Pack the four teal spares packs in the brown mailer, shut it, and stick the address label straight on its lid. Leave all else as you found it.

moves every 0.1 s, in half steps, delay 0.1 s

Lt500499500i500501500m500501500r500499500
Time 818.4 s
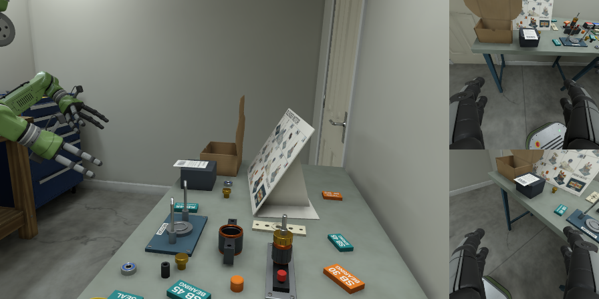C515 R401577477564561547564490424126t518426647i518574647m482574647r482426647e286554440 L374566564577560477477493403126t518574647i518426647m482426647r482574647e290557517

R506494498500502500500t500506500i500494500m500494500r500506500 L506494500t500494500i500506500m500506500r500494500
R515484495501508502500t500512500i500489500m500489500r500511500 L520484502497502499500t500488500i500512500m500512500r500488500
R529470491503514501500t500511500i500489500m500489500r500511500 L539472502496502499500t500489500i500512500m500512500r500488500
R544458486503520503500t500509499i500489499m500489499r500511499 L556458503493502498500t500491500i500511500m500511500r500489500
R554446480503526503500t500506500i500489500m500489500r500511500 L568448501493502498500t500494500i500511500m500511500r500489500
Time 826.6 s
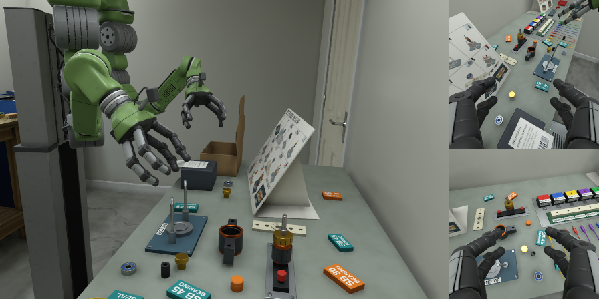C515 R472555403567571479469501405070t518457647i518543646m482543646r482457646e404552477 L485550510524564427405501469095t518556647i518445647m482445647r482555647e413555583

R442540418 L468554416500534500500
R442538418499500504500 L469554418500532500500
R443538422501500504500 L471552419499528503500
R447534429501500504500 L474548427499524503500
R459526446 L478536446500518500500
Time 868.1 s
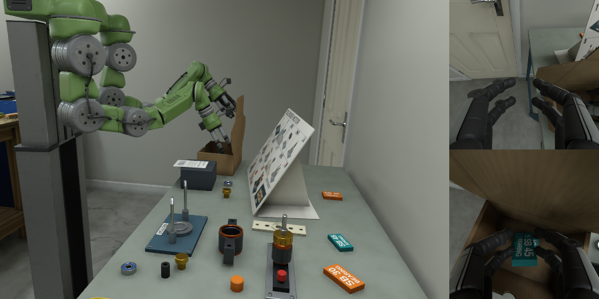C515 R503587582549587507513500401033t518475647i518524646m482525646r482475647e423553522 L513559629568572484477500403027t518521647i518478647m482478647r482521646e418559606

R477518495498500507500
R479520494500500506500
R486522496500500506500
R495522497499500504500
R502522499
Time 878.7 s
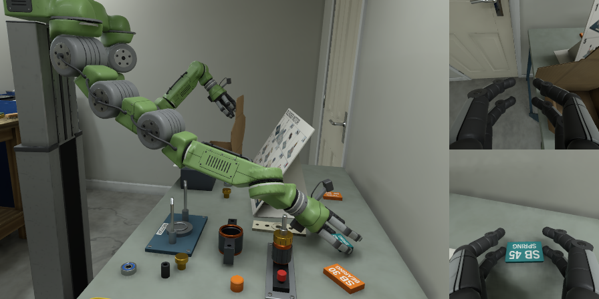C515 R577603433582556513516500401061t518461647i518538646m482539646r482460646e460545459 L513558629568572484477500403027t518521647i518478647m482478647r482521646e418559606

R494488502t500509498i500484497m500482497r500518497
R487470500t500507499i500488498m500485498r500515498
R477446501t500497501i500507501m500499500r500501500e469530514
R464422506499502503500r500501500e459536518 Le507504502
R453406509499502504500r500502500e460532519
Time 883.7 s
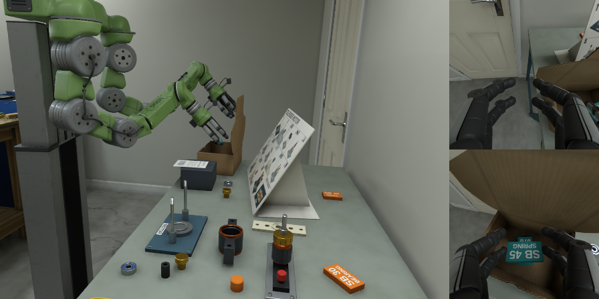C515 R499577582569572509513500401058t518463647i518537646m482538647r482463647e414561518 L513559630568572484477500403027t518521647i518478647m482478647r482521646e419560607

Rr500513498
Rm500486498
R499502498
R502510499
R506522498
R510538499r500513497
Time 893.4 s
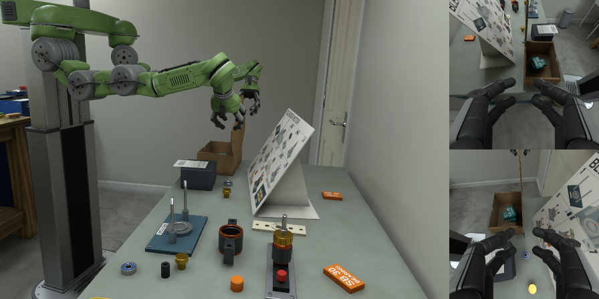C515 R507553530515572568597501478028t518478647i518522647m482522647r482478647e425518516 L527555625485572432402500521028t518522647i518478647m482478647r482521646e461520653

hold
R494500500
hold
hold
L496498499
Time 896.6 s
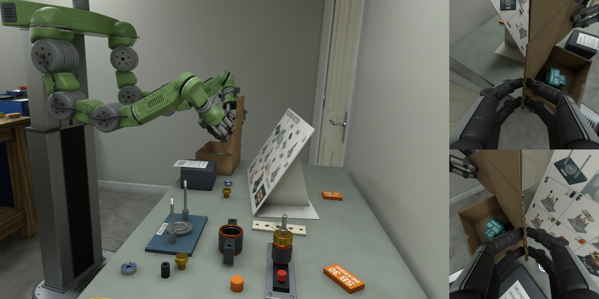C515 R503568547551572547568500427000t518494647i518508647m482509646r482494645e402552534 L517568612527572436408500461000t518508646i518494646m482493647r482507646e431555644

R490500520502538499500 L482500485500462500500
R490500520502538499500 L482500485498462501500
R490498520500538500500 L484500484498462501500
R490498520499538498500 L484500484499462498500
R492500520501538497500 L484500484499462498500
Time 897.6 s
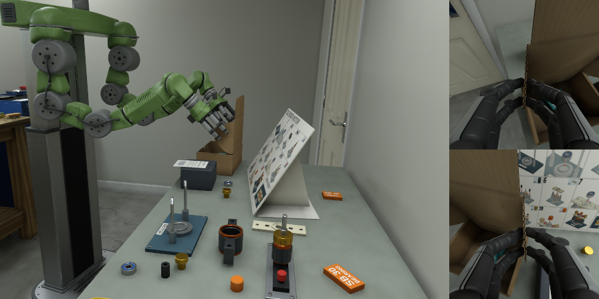C515 R499568554570571506508500400000t518494647i518508647m482508646r482494646e388560548 L511568607561572466452500412000t518508646i518494646m482493647r482507646e408566635

R489506523500536487500 L482508483496464487500
R483512520499532479500 L479512486493470479500
R480516517497526472500 L476518491491476473500
R477522514494516468500 L473522496490484470500
R476526510493508465500 L475526500491492465500
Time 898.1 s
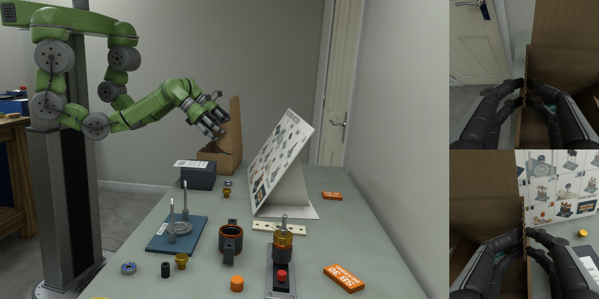C515 R497570559577561481475501403000t518494647i518508647m482508646r482494646e381565553 L507570604578560485482499402000t518508646i518494646m482493646r482507646e395571635

R477530507492502463500i500484493r500508497 L475530502492498463500
R478532505491500461500 L478530503494500462500
R482532502492498463500 L482530504494502462500
R484532501491496467500 L484528503495502466500
R488526502494498475500 L488524502496502474500
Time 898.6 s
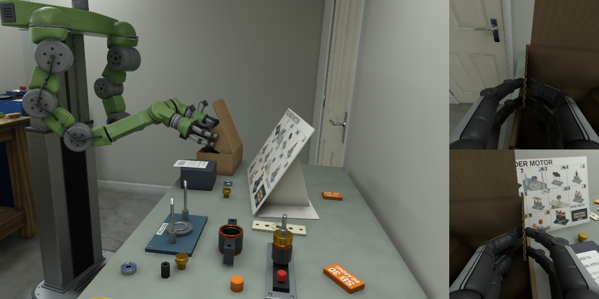C515 R492576561592531475473503404000t518494647i518508647m482508646r482494646e365575550 L502576604594531485485497401000t518508646i518494646m482493646r482507646e375578643

R492518502496498482500 L491514499496502482500
R496510501 L496508499
hold
hold
hold
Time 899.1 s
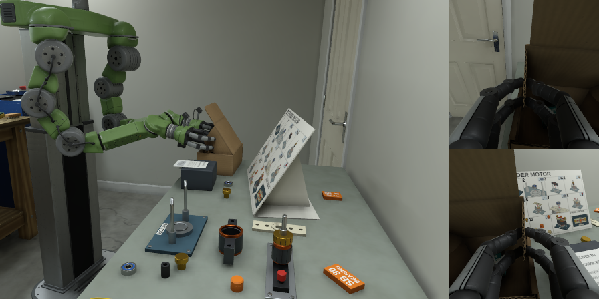C515 R490579561595518476475503403000t518494647i518508647m482508646r482494646e360578548 L500579605597518483483497401000t518508646i518494646m482494646r482508646e369579646

Rt500506497i500492496m500493497r500504498
Rt500501500i500499500m500499500r500501500
Rt500499500i500501500m500501500r500499500
Rt500498500i500502500m500502500r500498500
Rt500498500r500497500
Rt500497500i500502500m500502500r500497500
Rt500494499i500506499m500506499r500494500
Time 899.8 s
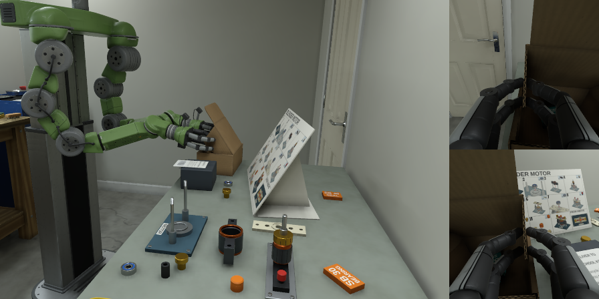C515 R490579561595518476475503403003t518492647i518510647m482511647r482492646e360578548 L500579605597518483483497401000t518508646i518494646m482494646r482508646e369579646

Rm500506499
Ri500503499m500506499
Rm500502500
Ri500499500m500498500
hold
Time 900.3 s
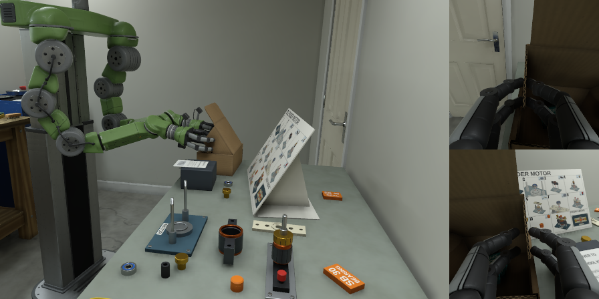C515 R490579561595518476475503403014t518486646i518515646m482518646r482486646e360578548 L500579605597518483483497401000t518508646i518494646m482494646r482508646e369579646

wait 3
R500500500
hold
hold
Rm500499501
hold
R496498499t500496500i500504500m500502500r500496500e497488499 Le496488501
R482496502t500491500i500509500m500509500r500490500
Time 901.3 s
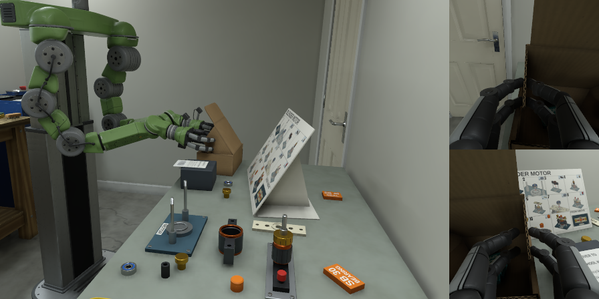C515 R490579561595518476475503403013t518486646i518514646m482516647r482486646e360578548 L500579605597518483483497401000t518508646i518494646m482494646r482508646e369579646

R463492508t500486500i500515500m500514499r500485500
R439490514t500483500i500517500m500518500r500482500 L497500499499500498500
R423482517498500501500i500513500m500513500
R415470515492490502500
R416452513487480506500r500497500
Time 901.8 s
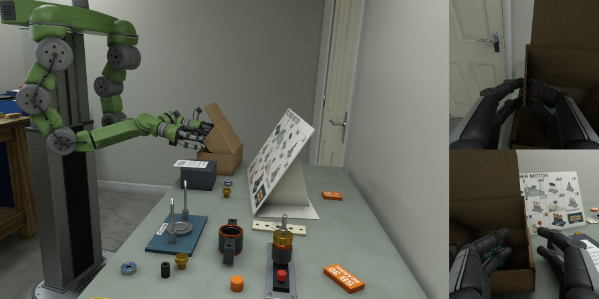C515 R481578563595518476475503403045t518469646i518530647m482530646r482470646e351577544 L500579605597517483483497401000t518508646i518494646m482494646r482508646e369577646

R428434519484474509500
R446422528482470510500
R468418536481468513500
R481418538481468513500
R493418538481468513500
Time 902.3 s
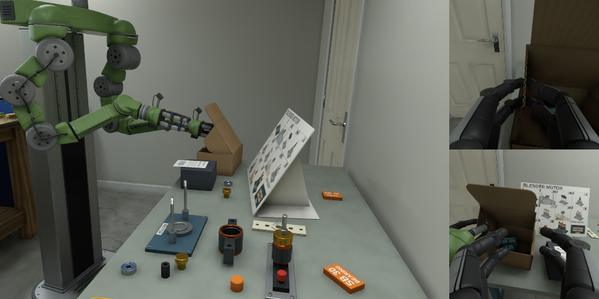C515 R463561571597525495498488401054t518465646i518535647m482535647r482465646e339570537 L500579604597517483483497401000t518508646i518494646m482494646r482508646e369577646

R501420535480468511500
R511422532480468511500
R519424527483468512500
R528426527483468512500
R535430524483468512500
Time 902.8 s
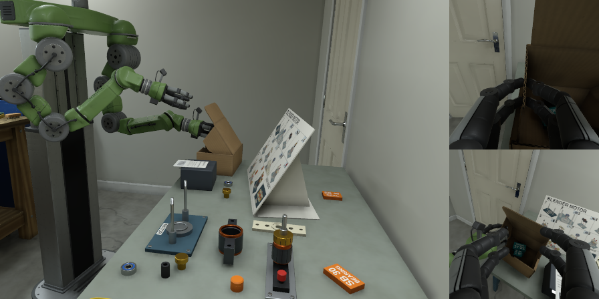C515 R463542580593535515525473407054t518465646i518535647m482535647r482465646e350563544 L500579605597517483483497401000t518508646i518494646m482493646r482507646e369577646

R544436519483468512500e600454530
R552440517483468512500e616456527
R561448514483468512500e621452521
R569458511482468510500e618444514 Le500498500
R574468507482468510500
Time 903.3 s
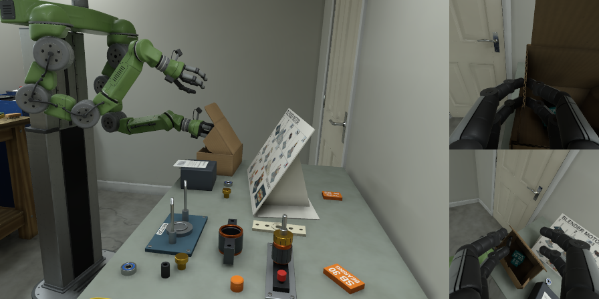C515 R477525586579550535556463426054t518465646i518535647m482535647r482465646e378551551 L500579605597517483483497401000t518508646i518494646m482493646r482507646e369577646

R577480504482468510500 Li500512495
R581494503483468512500
R583512504482468510500
R577534504482468510500
R563556507482470510500
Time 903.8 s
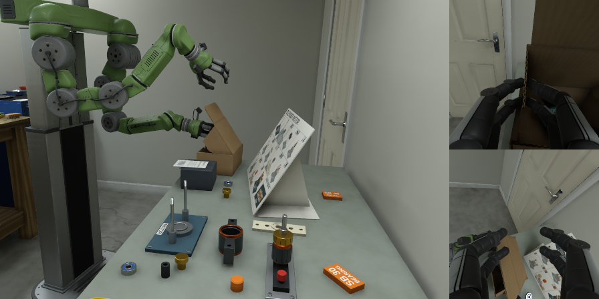C515 R495521587563563546577460450054t518465646i518535647m482535647r482465646e403533551 L500579605597517483483497401000t518508646i518494647m482493646r482507646e369577646

R533570510484472509500
R499574517487474506500e516518505
R470566516491484505500
R454552513496492506500
R451546510501498510500
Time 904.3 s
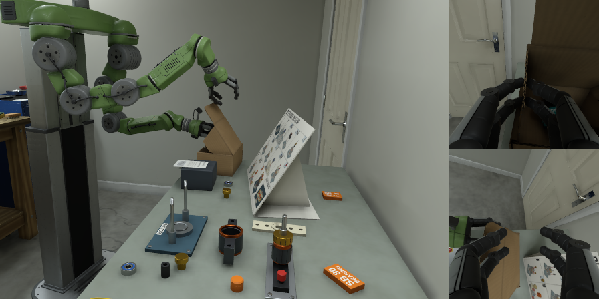C515 R503539590543575550590462479054t518465646i518535647m482535647r482465646e411532552 L500579605597517483483497401000t518508646i518494647m482493646r482507646e369578646

R456552508503498516500
R466560507504500520500
R478566503505500522500r500497501 L500496500500500500500
R487560500504500520500r500495501
R494548500503500516500r500492502
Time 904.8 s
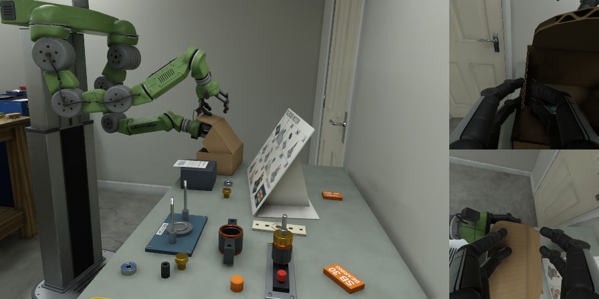C515 R493552593532579552595475479054t518465646i518535647m482535647r482471645e405538552 L500580605597517483483497402000t518509646i518495646m482493647r482507646e369578646

R496530499r500489502
Rr500489502 L497494499
hold
hold
Lt500492497i500508496m500512495r500493497
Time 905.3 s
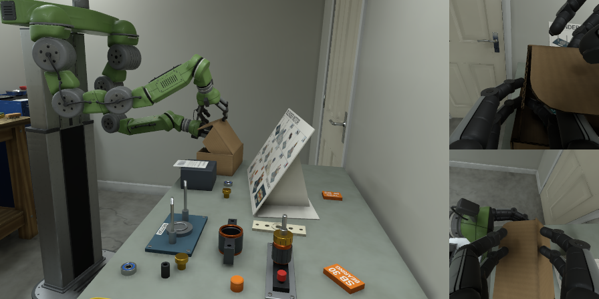C515 R493558593526580554596482479054t518465646i518535647m482535647r482463647e406539551 L500579605597517483483497402000t518509646i518495647m482493647r482507646e369578646

Lt500497499i500503499m500504498r500497499
Rr500499500 Lt500501500i500499500m500499500r500501500
Lt500501500i500499500m500499500r500501500
Rr500500501 Lt500502500i500498500m500499500r500502500
Rr500501500 Lt500502500m500498500r500503500
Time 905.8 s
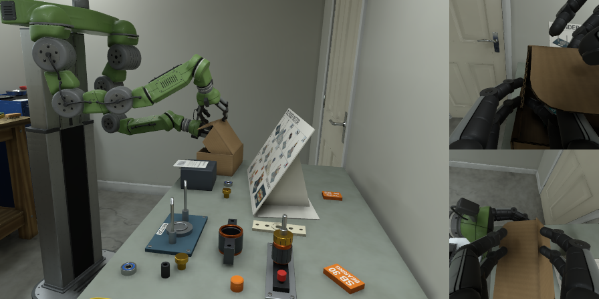C515 R493558593526580554596483479054t518465646i518535647m482535647r482462647e406539551 L500579605597517483483497402001t518510647i518493647m482491648r482508646e369578646

Lt500505500i500494500m500494499r500505500
Rr500502500 Lt500503500i500494500
Rr500503500 Lm500496499r500504500
Lm500499500
Rr500504500
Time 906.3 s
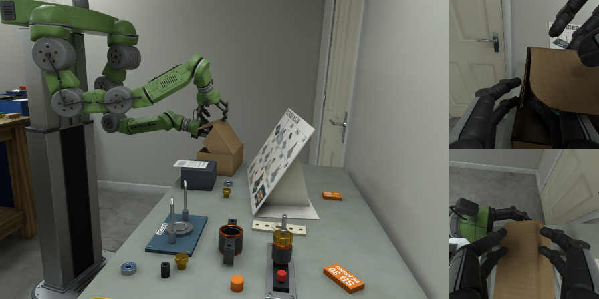C515 R493559593526580554596483479054t518465646i518535647m482535647r482462647e406539551 L500579605597517483483497402011t518514647i518487647m482485647r482513646e369578646

Rr500505500
hold
Rr500505499
Rr500505499
Rr500505499
Rm500499500
Rr500504500 L499498498
hold
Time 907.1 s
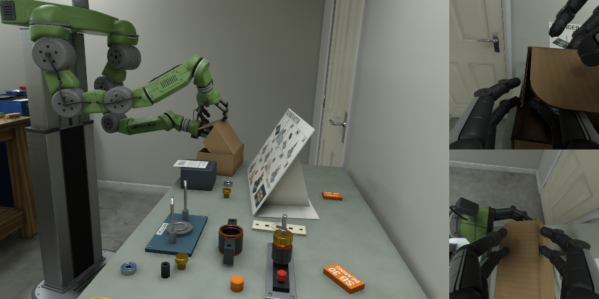C515 R493559593526580553596483479054t518465646i518535647m482535647r482465646e406539551 L500579605597517483483497402012t518514647i518486647m482485647r482514646e369578646

hold
L500500500
hold
hold
Rm500498500 L480496502t500502500i500498500m500499500r500502501
L459492505
